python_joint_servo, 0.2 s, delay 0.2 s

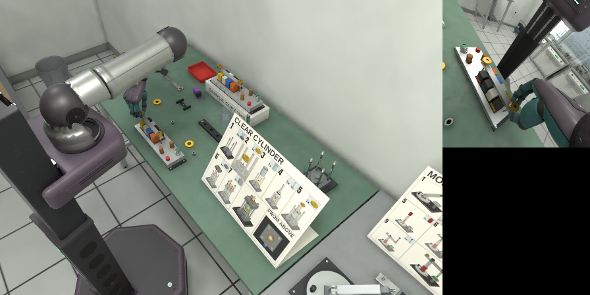R joints 6 86 56 81 -49 83 -137, 400 192 91, -2 -1 -100, -96 -28 2, 18, tips 15 31 124, 23 63 125, 6 64 125, -9 40 60, -21 39 54. Torso joints 846. Base. Camera -174 -697 1009, 51 41 -75, 63 -78 0
arm.servo_j([0.105, 1.496, 0.971, 1.414, -0.855, 1.450, -2.385])
arm.gripper.move(0.018)
arm.move_thumb(0.015, 0.031, 0.124)
arm.move_index(0.023, 0.063, 0.125)
arm.move_middle(0.006, 0.064, 0.125)
arm.move_ring(-0.009, 0.040, 0.060)
arm.move_little(-0.021, 0.039, 0.054)
torso.move(0.846)
base.move(0.000, 0.000, 0.000)

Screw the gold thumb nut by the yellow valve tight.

arm.servo_j([0.434, 1.459, 0.950, 1.652, -0.633, 0.855, -1.713])
arm.gripper.move(0.002)
arm.move_thumb(0.016, 0.044, 0.120)
arm.move_index(0.022, 0.056, 0.123)
arm.move_middle(0.006, 0.057, 0.123)
arm.move_ring(-0.009, 0.041, 0.057)
arm.move_little(-0.021, 0.040, 0.052)
